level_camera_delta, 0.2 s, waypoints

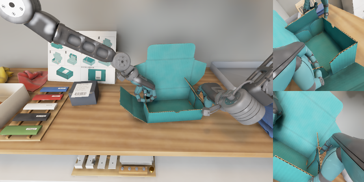R 254 386 497, -1 88 47, -2 -47 88, 50, tips 15 2 124, 13 90 126, 6 44 75, -10 40 66. L 38 434 558, 1 100 -8, -100 0 -8, 0, tips 18 -37 105, 19 -51 107, 6 -45 62, -10 -44 55. Base. Camera 471, -1 55 83, 100 1 0

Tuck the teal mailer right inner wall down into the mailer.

R493509511480474497471t501519499i503482499m500500495r500500495 L497509500500501500501t502481489i504519487m500500501r500501501 B500500500
